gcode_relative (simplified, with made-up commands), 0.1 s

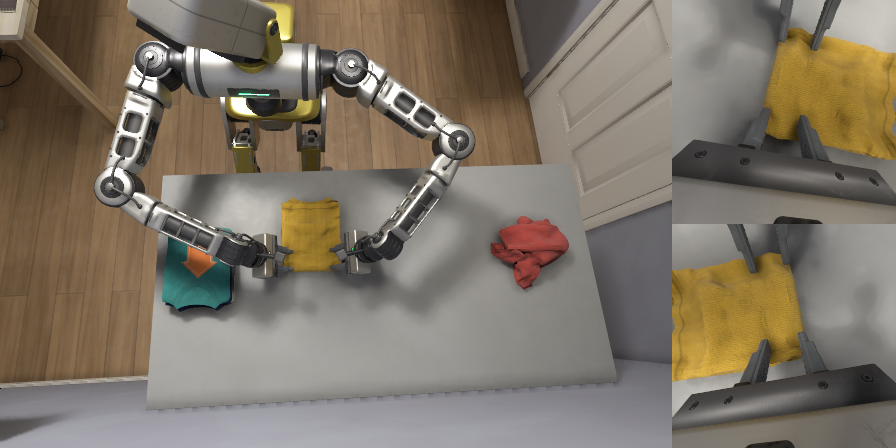R 452 71 828, -3 57 -82, 100 6 0, 39. L 445 200 828, 3 -58 -81, -100 -6 0, 39. Base. Camera 634 163 1902, -26 4 -96, -1 100 4

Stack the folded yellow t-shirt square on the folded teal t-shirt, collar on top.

T1 G91 G1 X0.0 Y0.0 Z-1.0 A0.0 B0.0 C0.0 S41.7
T2 G91 G1 X0.0 Y-0.1 Z-1.6 A0.0 B0.0 C0.0 S39.1
